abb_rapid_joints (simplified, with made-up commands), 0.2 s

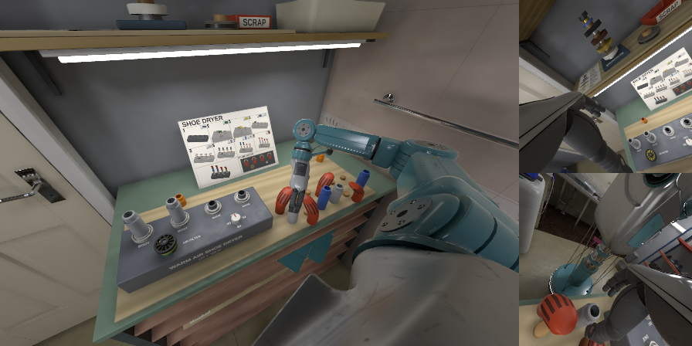R joints 28 77 -26 99 113 -98 -104, 320 -406 123, 0 0 -100, -50 87 0, 65, tips 15 7 124, 21 87 125, 4 86 125. L joints 151 -15 -78 37 -85 108 -125, 402 -79 616, 0 0 -100, -100 0 0, 96, tips 15 12 123, 21 -106 124, 4 -106 125. Torso joints 347. Base. Camera 118 -57 563, 57 -51 -64, -67 -74 0
T_ROB_R: MoveAbsJ [27.9,76.8,-26.4,98.7,113.4,-98.1,-103.6], v10, fine, tool0;
T_ROB_R: g_MoveTo 65.0;
T_ROB_R: Set_thumb [14.9,6.7,124.1];
T_ROB_R: Set_index [20.7,86.9,125.4];
T_ROB_R: Set_middle [3.8,86.4,125.4];
T_ROB_L: MoveAbsJ [150.7,-15.3,-77.6,36.6,-85.1,108.4,-125.4], v10, fine, tool0;
T_ROB_L: g_MoveTo 96.0;
T_ROB_L: Set_thumb [15.2,12.0,123.1];
T_ROB_L: Set_index [21.2,-105.7,124.2];
T_ROB_L: Set_middle [4.1,-106.2,125.3];
Set_torso [347.4];
Set_base [0.0,0.0,0.0];

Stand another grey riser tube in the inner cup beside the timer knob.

T_ROB_R: MoveAbsJ [27.7,76.8,-26.5,98.8,113.4,-97.9,-103.6], v10, fine, tool0;
T_ROB_R: g_MoveTo 63.7;
T_ROB_R: Set_thumb [14.9,8.9,124.1];
T_ROB_R: Set_index [20.7,85.4,125.3];
T_ROB_R: Set_middle [3.7,85.0,125.4];
